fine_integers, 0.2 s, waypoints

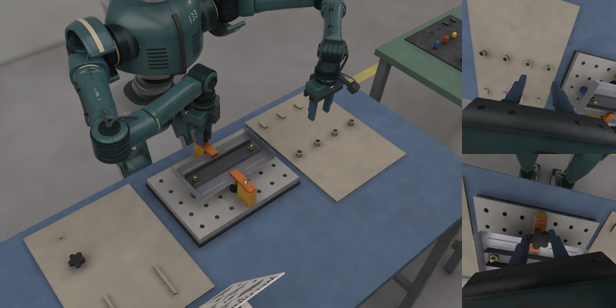R 287 -27 979, 0 0 -100, -42 91 1, 39. L 444 274 1024, 0 0 -100, 0 -100 0, 50. Base. Camera 1122 -622 1971, -53 45 -72, 62 78 3
28726,-2654,97862,6814,-30662,-80,3895,44373,27441,102407,31409,37,33,5030,0,0,0

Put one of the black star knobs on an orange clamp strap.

28762,-2633,97800,-6696,-30705,-66,12,44412,27353,102405,31261,44,-21,5030,0,27,-1
